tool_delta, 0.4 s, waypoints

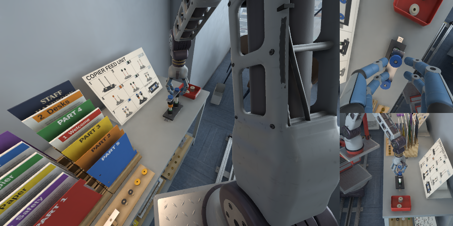R 39 421 556, -1 100 1, 99 1 -12, 34, tips 18 -25 147, 18 25 147, -18 25 146, -18 -25 146. Head -9 47. Camera 574, 0 73 68, 100 0 0

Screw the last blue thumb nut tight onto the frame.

R506514499499500396501t500500500i500501500m500499500r500500500 E499500
